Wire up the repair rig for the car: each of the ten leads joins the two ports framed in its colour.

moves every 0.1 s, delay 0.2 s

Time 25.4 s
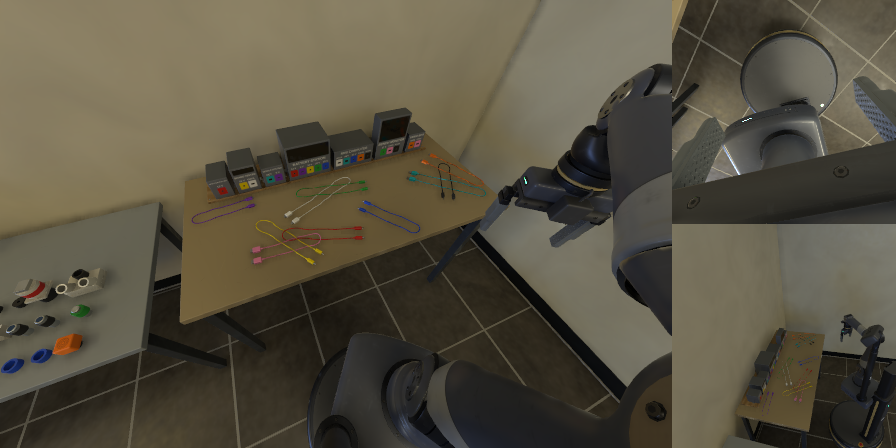C552 R585588310500600501595500469110e540527239

hold
B502498503
B508495510
B517489519
B526484528
B533479538
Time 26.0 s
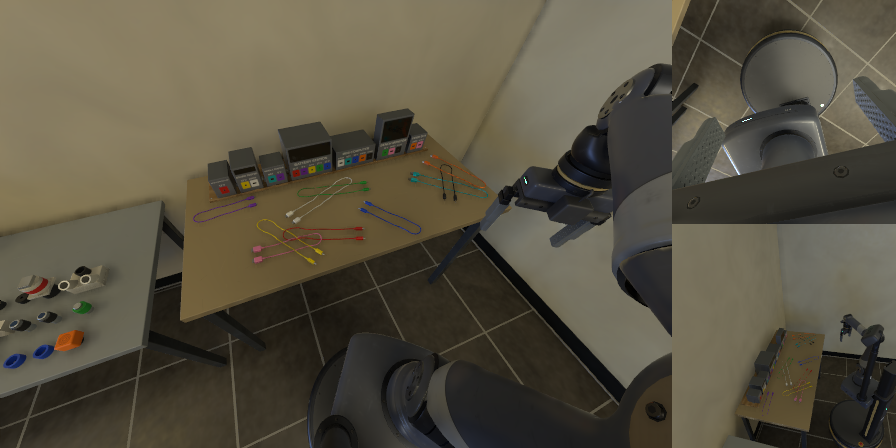C552 R585588310500600501595500469110e539527238

B540476546
B546472552
R501500501 B551469558
B555468562
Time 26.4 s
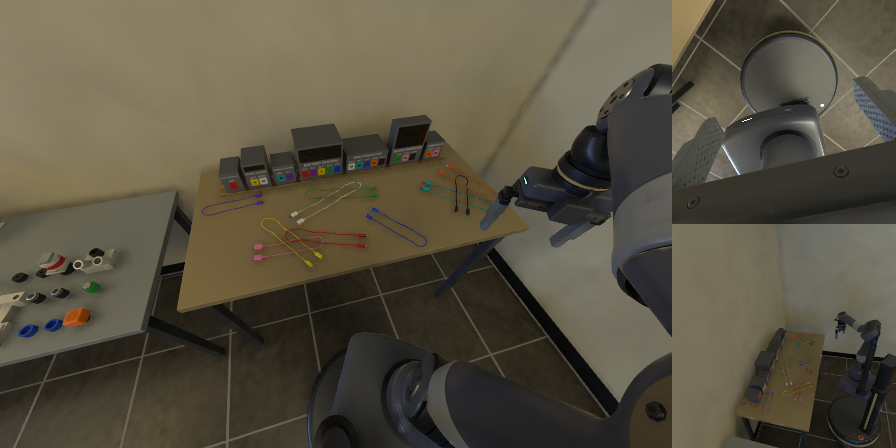C552 R585588310500600501595500469110e540527239

B558467566
B559466567
B559465568
B558466566
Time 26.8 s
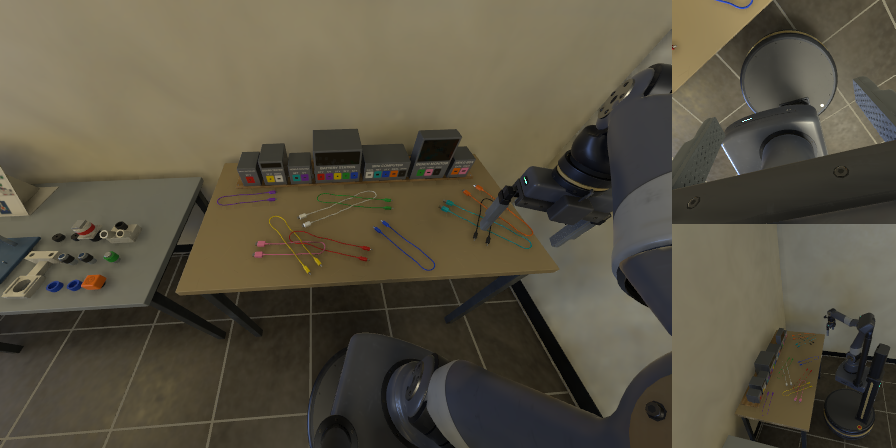C552 R585588310500600501595500469110e537527237

B554468562
B551470558
B546472552
B539476544
